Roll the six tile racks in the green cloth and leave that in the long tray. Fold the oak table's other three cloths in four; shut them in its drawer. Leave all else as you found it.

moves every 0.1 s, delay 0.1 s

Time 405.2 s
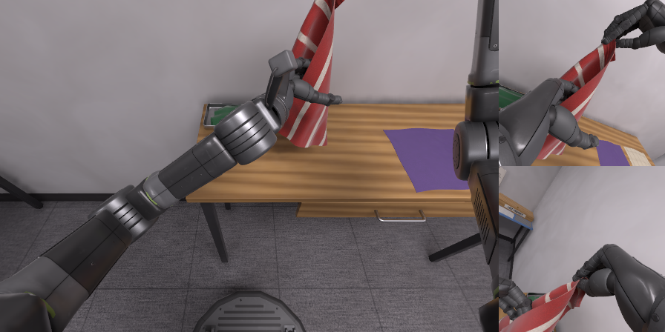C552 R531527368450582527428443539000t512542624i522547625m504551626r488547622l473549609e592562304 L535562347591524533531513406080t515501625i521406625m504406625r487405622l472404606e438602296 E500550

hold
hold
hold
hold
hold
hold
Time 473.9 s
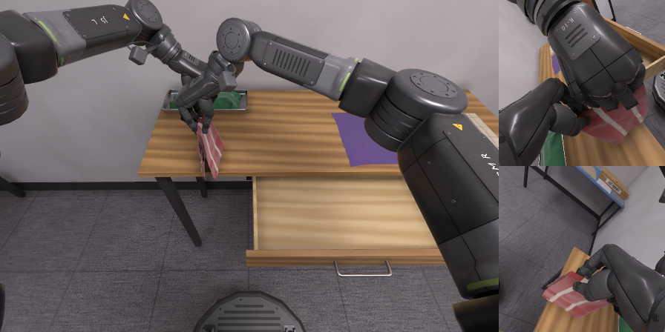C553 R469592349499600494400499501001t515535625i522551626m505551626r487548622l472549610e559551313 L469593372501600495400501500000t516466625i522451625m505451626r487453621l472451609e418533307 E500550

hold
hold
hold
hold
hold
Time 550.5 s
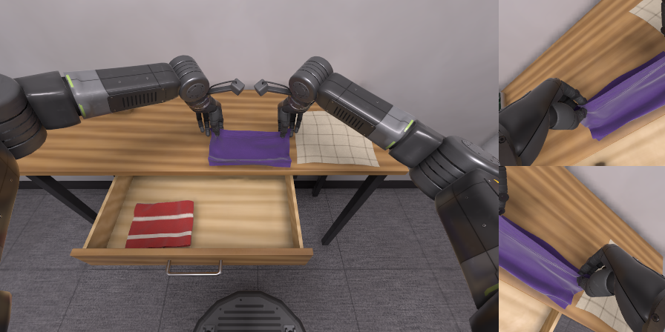C553 R524617369495597478495522598000t513548622i517557626m504555625r487549621l473552610e587576303 L474617369506597478495478403000t516448621i524442626m503448624r487451621l472449610e410549306 E500550

R500472479508500501500 L500472478509499500500
R500472479508501501500 L499472478508499500500e485483490
R500472478508501500500 L499473479508500499500
R499472479508501500500 L500472480508500500500
R500472480508500500500 L500472480507500500500
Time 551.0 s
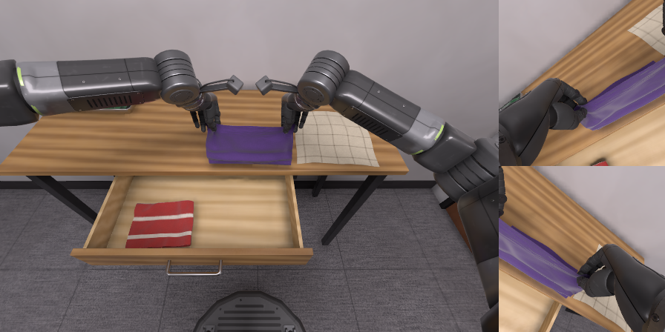C552 R524603359494600494496506600000t513548622i517557626m504555625r487549621l473552610e596573300 L474603359506600494496494400000t516448621i524442626m503448624r487451621l472449610e400541300 E500550

R500471481507500500500 L500470481507499500500
R500467481507500500500 L500467481507499500500
R500464480507500500500e506484501 L500464481507500500500e491482490
R500462481507500500500e505482501 L500463481507500500500e492481489
R500463482506501500500e503483502 L499464481506500500500e493482489
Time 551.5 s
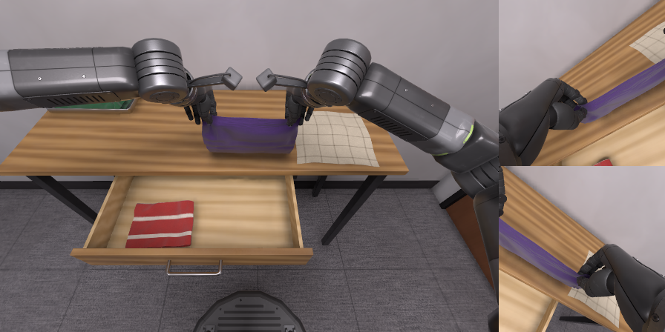C552 R524588351493600506496493600000t513548622i517557626m504555625r487549621l473552610e599567299 L474588351507600506497507400000t516448621i524442626m503448624r487451621l472449610e395533295 E500550

R500467484505501500500e502486502 L499467484505499500500
R500475486504500500500 L500474486504500500500
R500485490503500500500 L500485490503500500500
R500494493 L500494493
R500503495500500500500 L500503496
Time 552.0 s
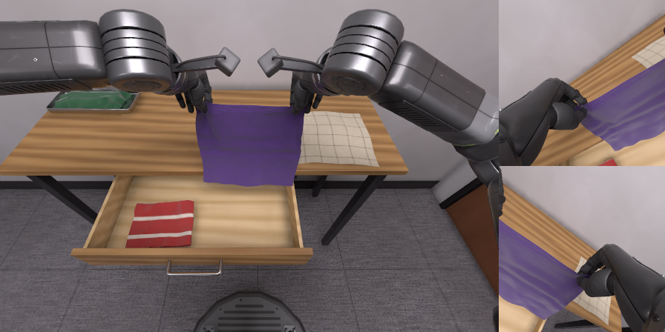C552 R524576345493599514497486599000t513548622i517557626m504555625r487549621l473552610e599563300 L474576345507599514497514401000t516448621i524442626m503448624r487451621l472449610e394529292 E500550

R500510496 L500509496499500500500
R500517496498500500500 L500518496
R500522497498500500500 L500522497498500500500
R500523498498500500500 L500523498498500500500
R500520499498500500500 L500519498498500500500
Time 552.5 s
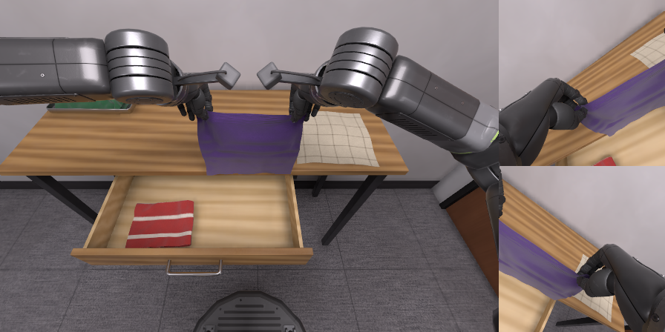C552 R524583344493599512497488599000t513548622i517557626m504555625r487549621l473552610e600567299 L474583344506599512497512401000t516448621i524442626m503448624r487451621l472449610e393533294 E500550

R500512499 L500512499
R501504499
hold
hold
hold
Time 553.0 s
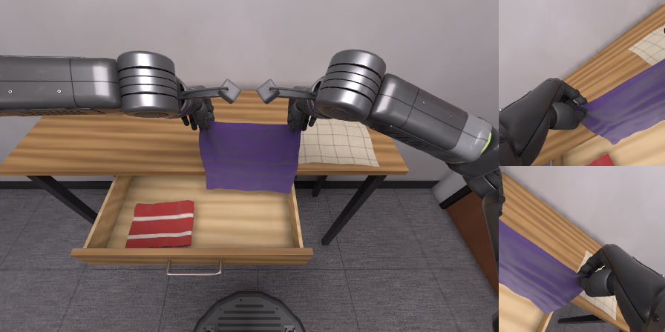C552 R524587343493599510497490599000t513548622i517557626m504555625r487549621l473552610e601569298 L474587344506599511497511401000t516448621i524442626m503448624r487451621l472449610e394535294 E500550

hold
hold
hold
hold
hold
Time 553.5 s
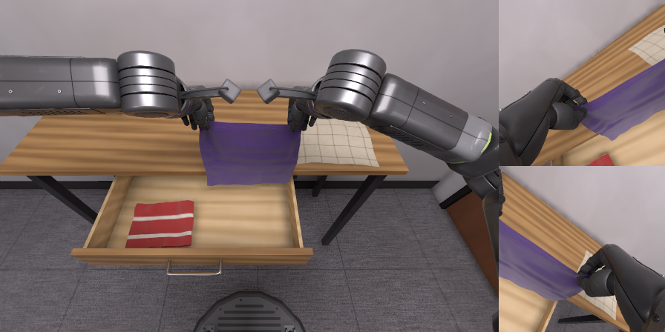C552 R524587343493599510497490599000t513548622i517557626m504555625r487549621l473552610e601569298 L474587344506599511497511401000t516448621i524442626m503448624r487451621l472449610e394535294 E500550

hold
hold
hold
hold
hold
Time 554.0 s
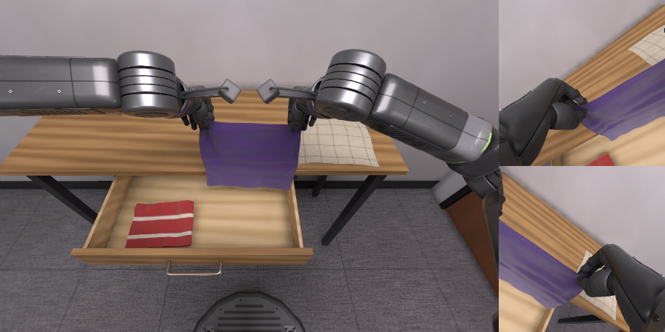C552 R524587343493599510497490599000t513548622i517557626m504555625r487549621l473552610e601569298 L474587344506599511497511401000t516448621i524442626m503448624r487451621l472449610e394535294 E500550

hold
hold
hold
R499502503 L499502502499500499500
R497506507499499500500 L497506506498500499500
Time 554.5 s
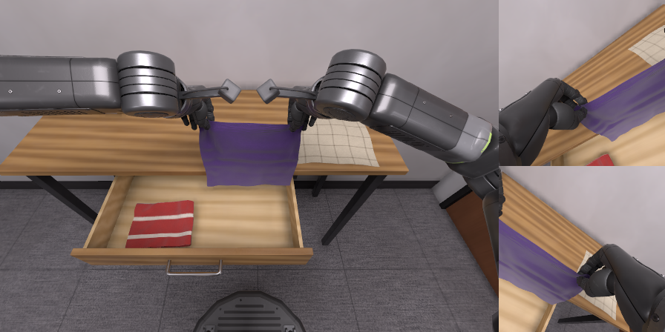C552 R524587343493599510497490599000t513548622i517557626m504555625r487549621l473552610e601569298 L474587344506599511497511401000t516448621i524442626m503448624r487451621l472449610e394535294 E500550

R496511513498499500500 L496512512497500499500e500504501
R495513518497500501500 L495515516497500500500
R497515521497500501500 L497516519497500500500
R499514521498500500500 L499515520498500500500
R501514521498500500500 L500514521498500499500
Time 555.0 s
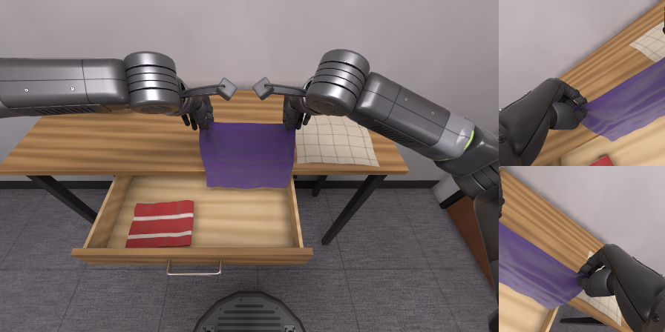C552 R522592350493600506497493600000t513548622i517557626m504555625r487549621l473552610e598571299 L473593350507600506497506400000t516448621i524442626m503448624r487451621l472449610e394537295 E500550

R500513522498500500500e494501503 L501513522498500500500
R500513523498499500500 L500513523497500500500
R500512523498499500500 L501512523
R501513523498500500500 L500512523498500500500
R500512523498500500500 L500512523498500500500
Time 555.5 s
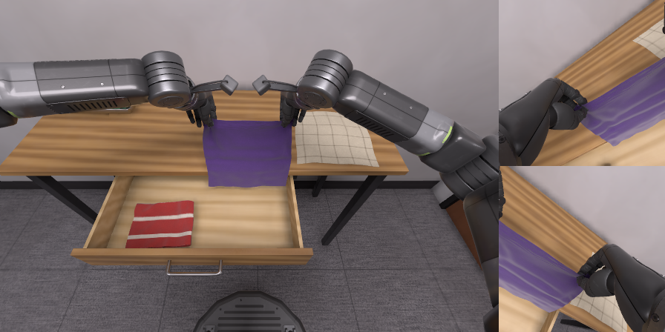C552 R522600362493600502496498600000t513548622i517557626m504555625r487549621l473552610e594573301 L473601362508600501497502400000t516448621i524442626m503448624r487451621l472449610e399542300 E500550

R501512523498500500500 L500512523498500500500e512505508
R500512523498500500500 L500512523498500500500
R501512523498500500500 L501511523
R501512523498500500500 L501512523498500500500
R501511523 L501512523
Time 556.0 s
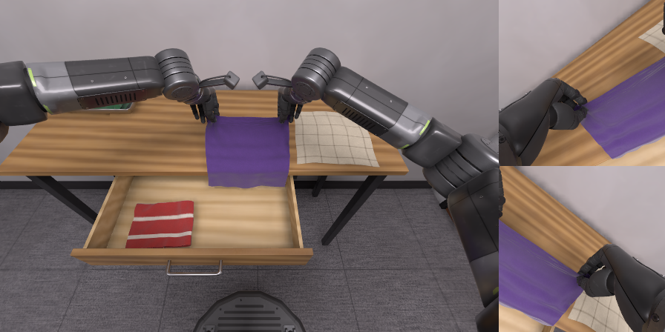C552 R522606373493600498496502600000t513548622i517557626m504555625r487549621l473552610e589574303 L473607372507600498497498400000t516448621i524442626m503448624r487451621l472449610e404544303 E500550

R500511523499500500500 L500511524498500500500
R500510523499500500500 L500511523
R500510523499500500500 L500510523499500500500
R501509524499500500500 L500510524
R501509524 L500509525499500500500e523509509
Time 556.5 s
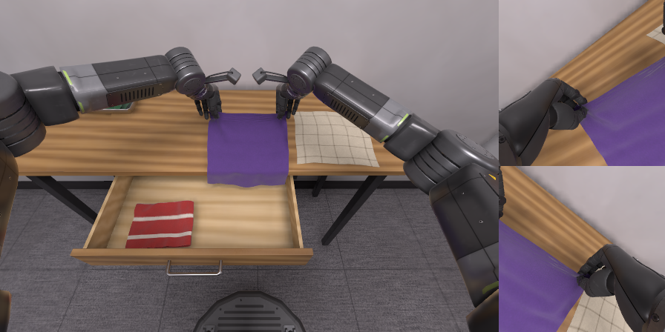C552 R522613385493600494495505600000t513548622i517557626m504555625r487549621l473552610e580574306 L473613385507600494497494400000t516448621i524442626m503448624r487451621l472449610e414550308 E500550

R500509524499500500500e478494509 L501509524e525508509
R500509523 L501508523
R500505520 L500505520500500500500
R500504514 L500504515
R500501508 L500501507
